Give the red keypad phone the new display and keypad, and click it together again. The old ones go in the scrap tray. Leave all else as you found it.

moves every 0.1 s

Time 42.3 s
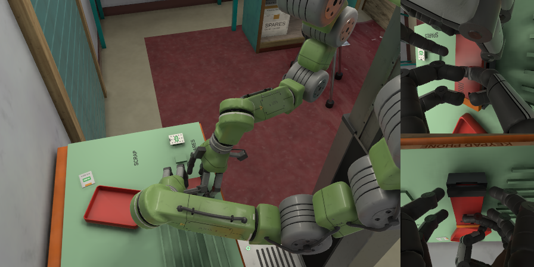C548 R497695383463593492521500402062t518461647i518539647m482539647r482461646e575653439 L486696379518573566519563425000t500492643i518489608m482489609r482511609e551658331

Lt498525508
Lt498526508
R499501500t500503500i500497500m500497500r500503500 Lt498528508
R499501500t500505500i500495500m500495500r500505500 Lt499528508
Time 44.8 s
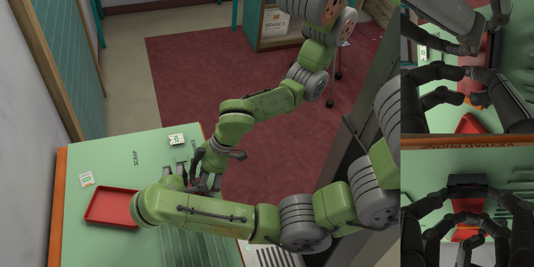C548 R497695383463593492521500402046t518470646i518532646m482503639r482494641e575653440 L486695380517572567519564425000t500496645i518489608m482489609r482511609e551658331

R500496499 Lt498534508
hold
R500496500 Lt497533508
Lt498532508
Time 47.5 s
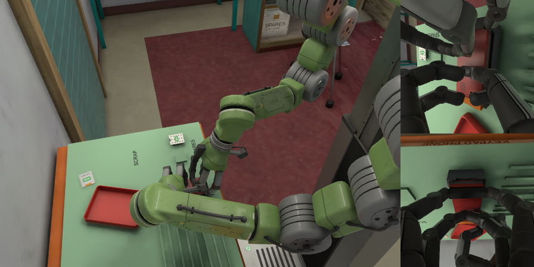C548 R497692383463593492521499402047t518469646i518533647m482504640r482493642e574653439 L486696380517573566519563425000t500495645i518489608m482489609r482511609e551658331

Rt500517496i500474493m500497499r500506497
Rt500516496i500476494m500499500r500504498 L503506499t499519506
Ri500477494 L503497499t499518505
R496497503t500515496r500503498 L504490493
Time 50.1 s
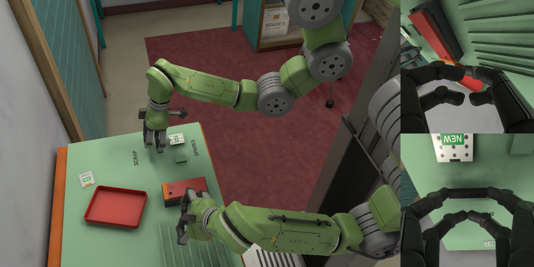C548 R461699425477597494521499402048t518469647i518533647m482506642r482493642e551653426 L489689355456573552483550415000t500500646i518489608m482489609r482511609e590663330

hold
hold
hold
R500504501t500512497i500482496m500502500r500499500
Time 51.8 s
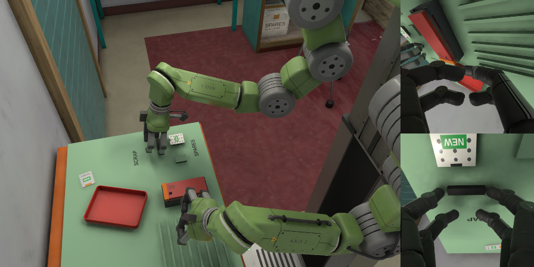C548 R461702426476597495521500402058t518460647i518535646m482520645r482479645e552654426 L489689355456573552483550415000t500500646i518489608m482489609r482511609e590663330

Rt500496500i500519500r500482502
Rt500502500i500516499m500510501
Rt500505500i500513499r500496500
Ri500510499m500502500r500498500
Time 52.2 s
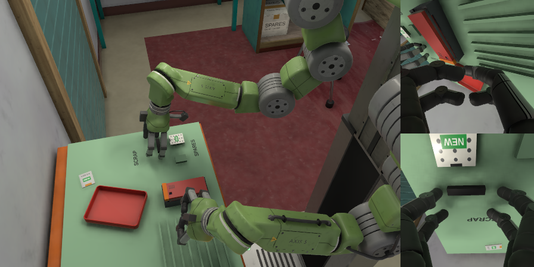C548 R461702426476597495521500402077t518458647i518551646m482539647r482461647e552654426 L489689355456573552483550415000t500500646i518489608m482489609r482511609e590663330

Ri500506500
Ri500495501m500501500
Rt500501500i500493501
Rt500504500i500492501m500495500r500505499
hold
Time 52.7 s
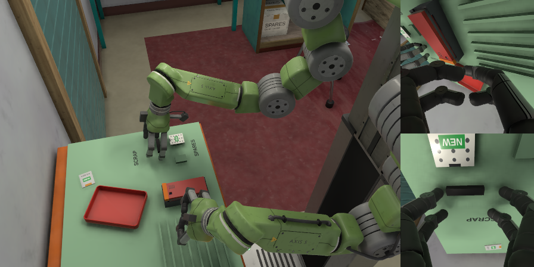C548 R461702425476597495521500402077t518459647i518552646m482540647r482461647e552654426 L489689355456573552483550415000t500500646i518489608m482489609r482511609e590663330

Rt500504500i500492501
R501500501i500491501r500502500
R501499501t500501500i500492501m500501500r500500501
Rt500497500i500489500m500505500r500495501
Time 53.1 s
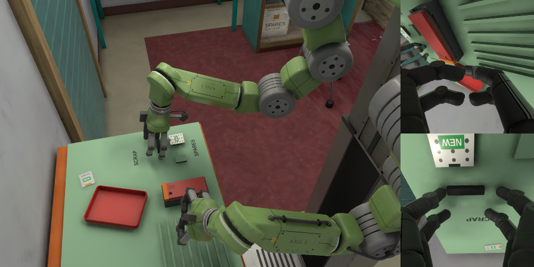C548 R461702425476597495521500402068t518463647i518547647m482535646r482465646e552654426 L489689355456573552483550415000t500500646i518489608m482489609r482511609e590663330

Ri500490499
Ri500491499
Ri500494500
R501499500i500496500
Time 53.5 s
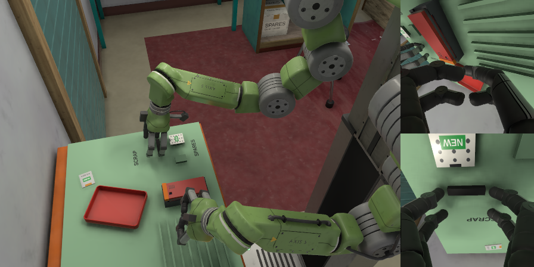C548 R461702426476597495521500402062t518460647i518538646m482539646r482461647e552654426 L489689355456573552483550415000t500500646i518489608m482489609r482511609e590663330

R501495500
R501491500t500501500i500499500m500499500
R501486500i500502500
R501481498i500503500
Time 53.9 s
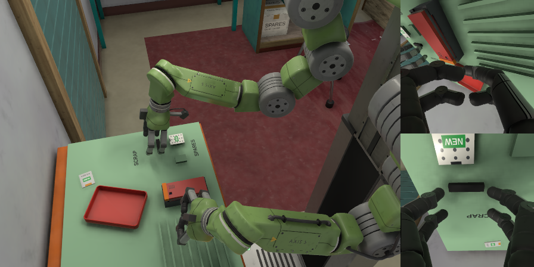C548 R461699426476597495521500402059t518461647i518536646m482539646r482461647e552654426 L489689355456573552483550415000t500500646i518489608m482489609r482511609e590663330

R503476486500500497500
R505475473501500494500e489486496 Le500501500
R507484460502500492500
R509495450502500490500
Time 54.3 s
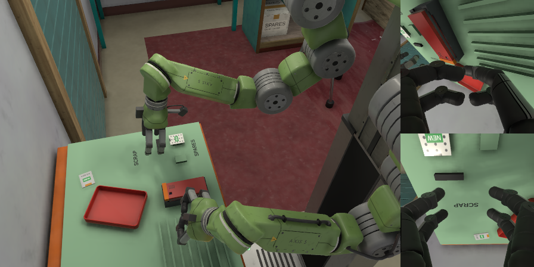C548 R462690418481598496521500402061t518461647i518538646m482539646r482461647e547649424 L489689355456573552483550415000t500500646i518489608m482489609r482511609e590664330

R509499445502500490500
R510499445502500490500
R510499446501500490500
R510500449501500490500
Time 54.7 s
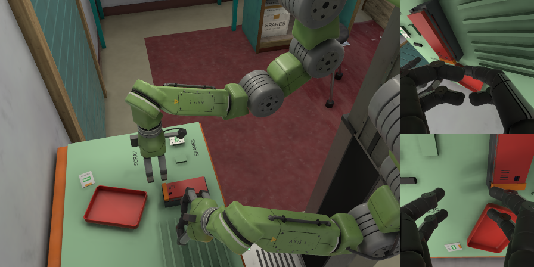C548 R467690391498600501521501402061t518461647i518539646m482539646r482461647e538645417 L489689355456573552483550415000t500500646i518489608m482489609r482511609e590664330

R508501458501499491500
R506502469500499494500
R503502484500500497500
hold
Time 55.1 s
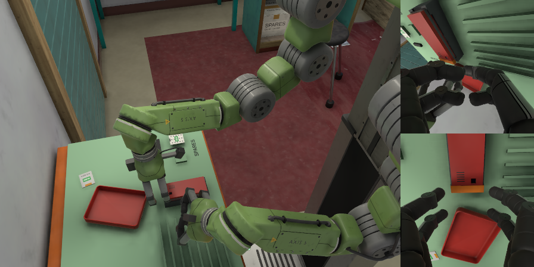C548 R470691377508600503521501402061t518461647i518539646m482539646r482461647e532642411 L489689354456573552483550415000t500500646i518489608m482489609r482511609e590664330

R501499501
hold
hold
hold
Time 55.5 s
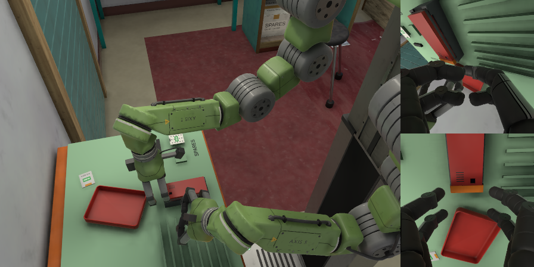C548 R470691377508600502521501402061t518461647i518539646m482539646r482461647e532642411 L489689355456573552483550415000t500500646i518489608m482489609r482511609e590663330

L500500513496500504500
L498502527491500508500
L497503539486500511500
R501500501 L497503546484499513500
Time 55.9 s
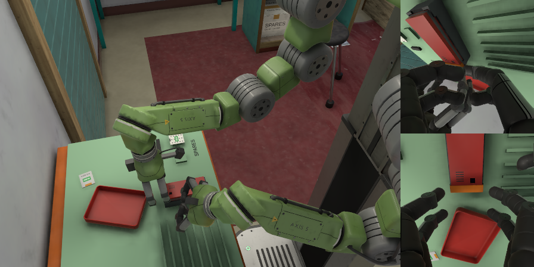C548 R470691377508600502521501402061t518461647i518539646m482539646r482461647e532642411 L488690364449575543479537410000t500500646i518489608m482489609r482511609e593663326

R501504501 L498504542487499512500
R500508500 L498506532492500508500
R500510500499500500500 L498510520496500504500
R500509500 L499513510
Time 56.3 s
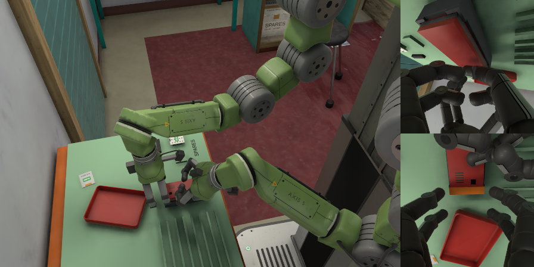C548 R470694377509600502521500402061t518461647i518539646m482539646r482461647e532644411 L486693378440573532476521405000t500500646i518489608m482489609r482511609e589664321

R501505500 L500514504
L501514501t500501501
L502514500
L503514501t500504503
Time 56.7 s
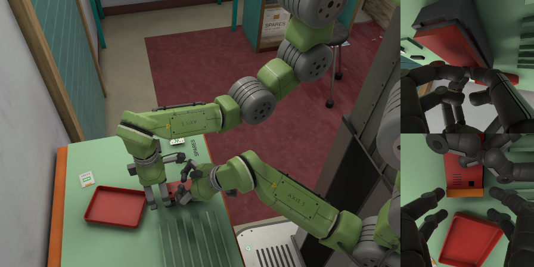C548 R470695376508600502521500402061t518461647i518539646m482539646r482461647e532645411 L485695379438571532476521405000t500496645i518489608m482489609r482511609e589664321

Lt501506503
Lt501507504
hold
Lt501508504
R499500502 Lt501509504
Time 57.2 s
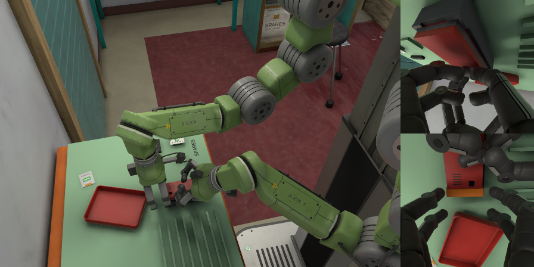C548 R470695376508600502521500402061t518461647i518539646m482539646r482461647e532645411 L486695379437571532476522405000t499497645i518489608m482489609r482511609e590664321

R498500503
Lt502509505
Lt502510505
L502514501
Lt502511505
R499501502
R499504502 Lt502512506
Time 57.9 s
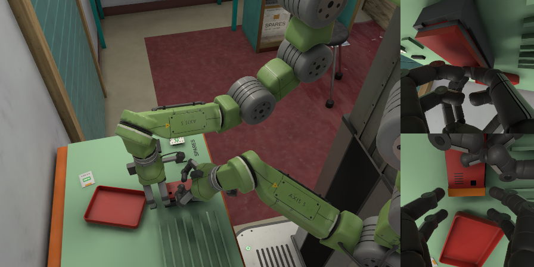C548 R470695377508600502521500402061t518461647i518539646m482539646r482461647e532645411 L486695379437571533475522406000t500498645i518489608m482489609r482511609e590664321

R499505502500500499500
R499505501 Lt503512506
R499504501 Lt503513506
hold
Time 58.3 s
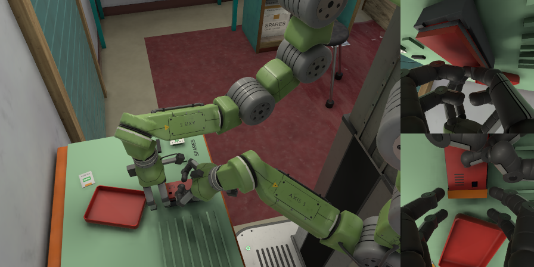C548 R470697377509600502521500402061t518461647i518539646m482539646r482461647e531646411 L486695379437571533475522406000t499498646i518489608m482489609r482511609e590664321

hold
Rt500502500i500498500m500498500r500502500 Lt503514506
Rt500505500i500495500m500495500r500505500
Rt500505500 Lt504514507
Rt500505500i500495500m500495500r500505500 Lt504514507
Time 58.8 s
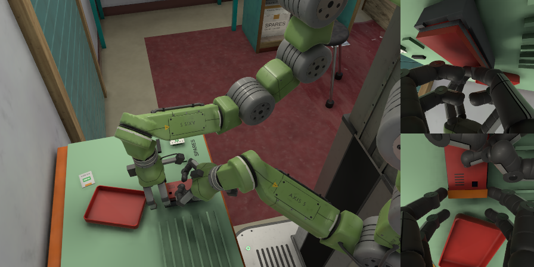C548 R469697377509600502521500402054t518465647i518535646m482535646r482464647e531646411 L486695379437571533475522406000t500499646i518489608m482489609r482511609e590664321

Rt500505500i500495500m500495500r500505500 Lt504515507
Rt500505500i500501500m500495500r500505500
Rt500499500m500495500r500505500
Rt500499500m500495500r500505500 Lt504516507
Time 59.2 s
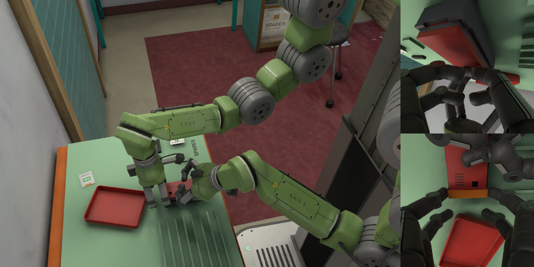C548 R469697377509600502521500402053t518467647i518536646m482529647r482470647e531646411 L486695379437571533475522406000t499499646i518489608m482489609r482511609e590664321

Rm500495500r500506500
Rm500495500r500506500 Lt505516507
Rm500495500r500506500
Rm500495500r500506500
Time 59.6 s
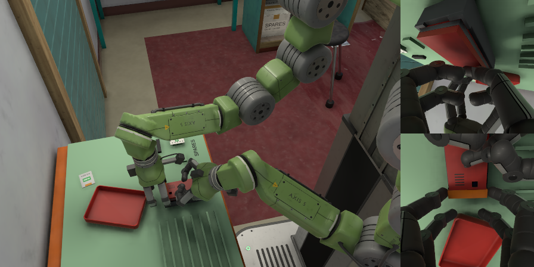C548 R470697377509600502521500402053t518466647i518536646m482524647r482476647e531646411 L486695379437571533475522406000t500499646i518489608m482489609r482511609e590664321

Rm500495500r500506500 Lt505516508
Rm500495500r500506500 Lt505517508
Rm500495500r500506500
Rm500495500r500506500
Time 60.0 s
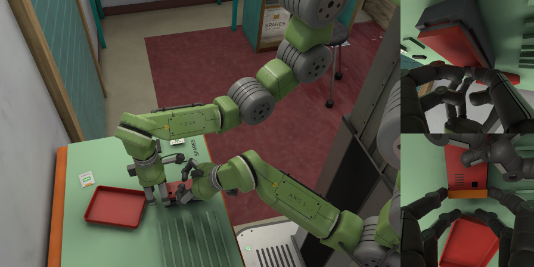C548 R470697377509600502521500402053t518466647i518536646m482518647r482484647e531646411 L486695380437571533475522406000t499499646i518489608m482489609r482511609e590664321

Rm500495500r500506500
Rm500495500r500506500 Lt506517507
Rm500495500r500506500
Rm500495500r500506499 Lt506518508
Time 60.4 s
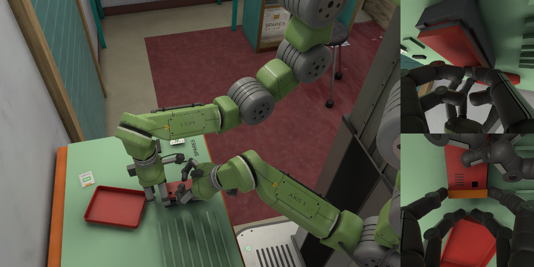C548 R470697377509600502521500402053t518466647i518536646m482512647r482491647e531646411 L486695380437571533475522406000t500500646i518489608m482489609r482511609e590664321

Rm500495500r500506500
Rm500495500
Rm500495500r500503500
Rt500507499i500491499m500492496r500509496 Lt507518508
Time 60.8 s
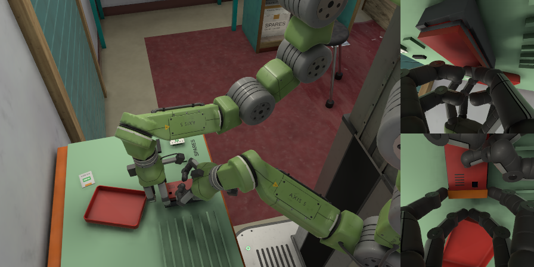C548 R470697377509600502521500402053t518467647i518536646m482508647r482494647e531646411 L486695380437571533475522406000t499500646i518489608m482489609r482511609e590664321

Rt500524493i500468491m500472482r500529481
Rt500537484i500450477m500457465r500544463
Rt500540480i500446470m500454458r500547456
Rt500540480i500445470m500454459
Rt500539481
Rm500454460
hold
Lt508517508
R499499500
R499498500
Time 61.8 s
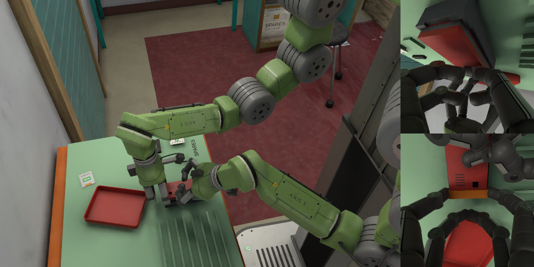C548 R470697377509600502521500402046t518471646i518533646m482505645r482497646e532646411 L486695380437571533475522406000t500500646i518489608m482489609r482511609e590664321

R499498500
R499497500
R499496500 Lt508518508
R499495500
hold
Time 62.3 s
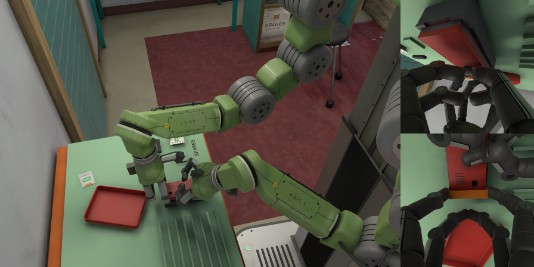C548 R470696377509600501521500402046t518471646i518533646m482505645r482497646e531645411 L486695380437571533475522406000t500500646i518489608m482489609r482511609e590664321

R499499500 Lt509517508
R499499501
R499499501
R499499501
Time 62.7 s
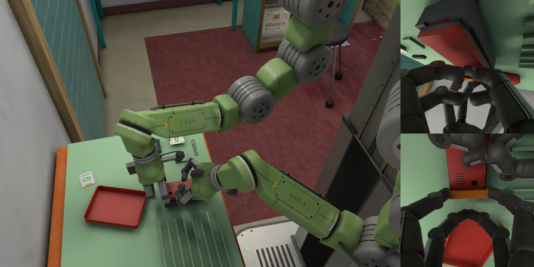C548 R470695377509600502521500402046t518471646i518533646m482505645r482497646e531645411 L486695380437571533475522406000t500500646i518489608m482489609r482511609e590664321

R499499501
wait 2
R499500500
hold
Rt500534486i500450476m500458467r500542465
R499499501t500528490i500458483m500465475r500536473 Lt509517508
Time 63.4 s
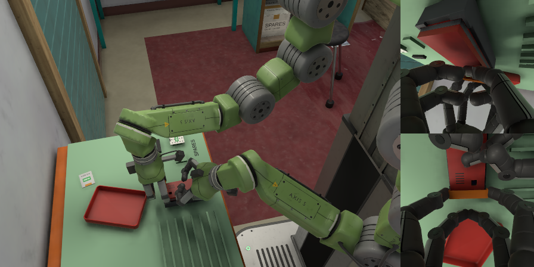C548 R470694377509600502521500402047t518471646i518533646m482506645r482497646e531644411 L486695380437571533475522406000t500500646i518489608m482489609r482511609e590664321

Rt500522493i500466488m500471482r500530480
Rt500519495i500470491m500474486r500527484
Rt500517495i500473492m500477487r500524486
Rt500516496i500476494m500479489r500522488 Lt509516508
Rt500515496i500477494m500480489r500521488
Rt500514497i500479495m500481491r500520490
Rm500482491r500519490
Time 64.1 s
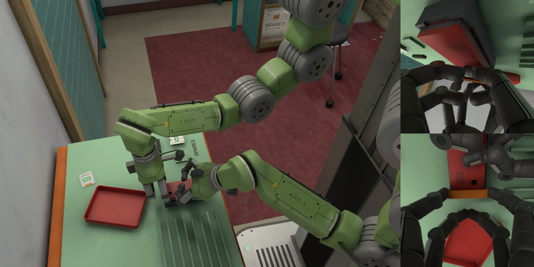C548 R470694377509600502521500402048t518469646i518533646m482506646r482496646e531644411 L486695380437571533475522406000t500500646i518489608m482489609r482511609e590664321

R498501500t500514497i500480495
Ri500481495m500483491r500518490
R499501500t500513497i500481496
Rm500483492
Ri500482496r500518491
R499500501 L501515499
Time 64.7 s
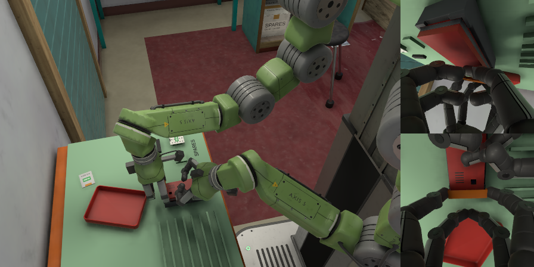C548 R469694377509600502521500402048t518469647i518533646m482507646r482496647e531644411 L486695380437571533475522406000t500500646i518489608m482489609r482511609e590664321

R495495507500500501500r500517491 L501507499
R490491515 L502499498t508515508
R484492527500500502500 L502494490500500495500
R480497537500500503500 L502492479503499493500t506512505
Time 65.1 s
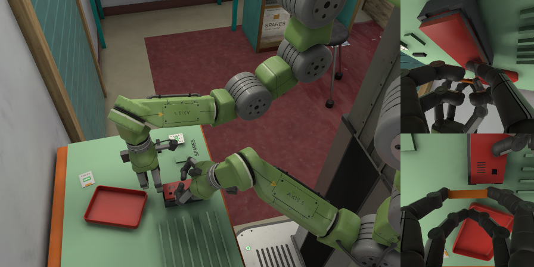C548 R465692384507600502521500402048t518469647i518533646m482507646r482496647e530643413 L486692378440573533476523406000t506505651i518489608m482489609r482511609e589664322

R477499541499500504500 L502493465507499490500t503510503
R476499542499500504500 L502493455510499488500t501506502
R477499542500500504500e492496512 L502492451511498487500t495492497e500500509
R477501542500500504500 L502493450511498487500t493487494e485502515
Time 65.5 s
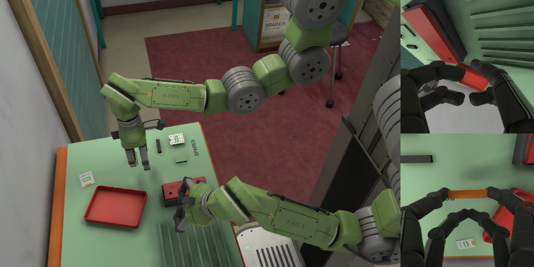C548 R453691404501600500521500402048t518469647i518533646m482507646r482496647e527643418 L487689358453577543484541410005t506509652i518489608m482489609r482511609e590663327

R478506540500500504500 L501494450511499487500t494488494
R480511537500499504500 L501494451511498487500t496494496
R487517524 L501494459509498489500
R495521511 L501496469506499491500
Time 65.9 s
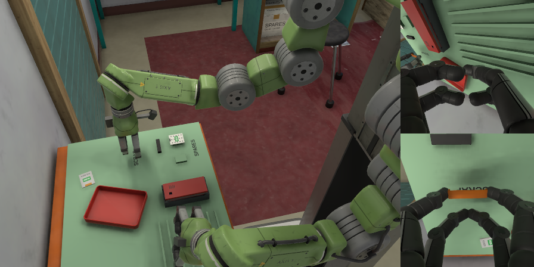C548 R445697418498600499522500402048t518469647i518533646m482507646r482496647e523644423 L487687340465576554495556417000t501501647i518489608m482489609r482511609e580663329

R500515503 L501497482503500495500t499499499
R501505500500501501500 L502498493
hold
hold
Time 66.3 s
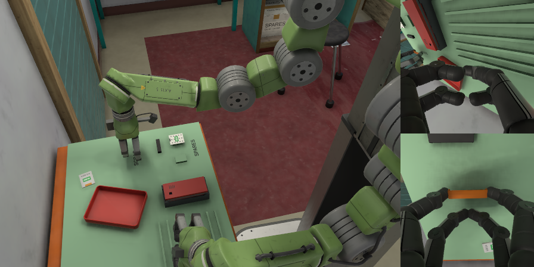C548 R445700418497600499521500402048t518469647i518533646m482507646r482496647e524645423 L488686337468576556496558418000t500500647i518489608m482489609r482511609e576663328

hold
R501500500 L500500500
R502500500
R503499499 L500501500
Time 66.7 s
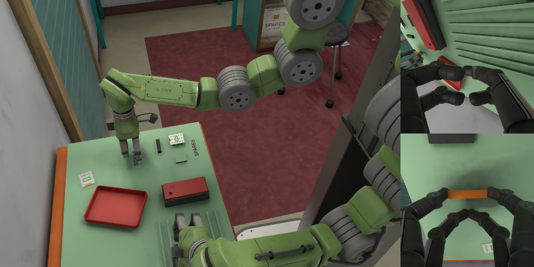C548 R445700418497600499521500402048t518469647i518533646m482507646r482496647e524645423 L487686337468577556496558418000t500500647i518489608m482489609r482511609e576663328

hold
hold
hold
R501504501t500511497i500484496m500485493r500516492
R501508501t500509498i500487497m500488494r500513493
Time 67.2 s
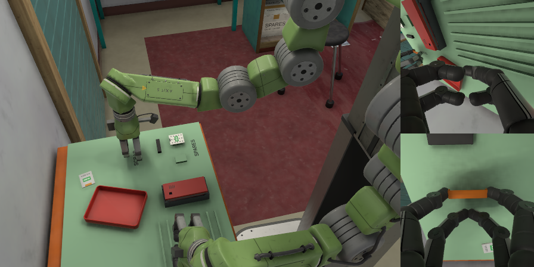C548 R446701418497600499521500402049t518469647i518533646m482507646r482496647e524646423 L487686337468577556496558418000t500500647i518489608m482489609r482511609e576663328

R502508501t500508499i500489498m500490496r500511495
R502506501t500507499i500490499m500491497r500510496
R501503500t500506499i500491499m500492497r500509496 L501499500
Rt500504499i500494499m500494497r500506497
